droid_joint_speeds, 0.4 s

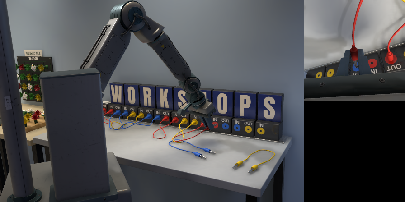R joints 65 32 -7 111 25 11 -24, 254 -547 947, 17 -44 -88, 94 35 0, 13. Torso joints 543. Base. Camera -927 18 1371, 94 -26 -23, -28 -96 -5

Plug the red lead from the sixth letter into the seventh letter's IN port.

[0.50, 0.21, 0.59, -0.24, -0.15, 0.12, -0.64, 1.00, 0.000, 0.000, 0.000, 0.000]
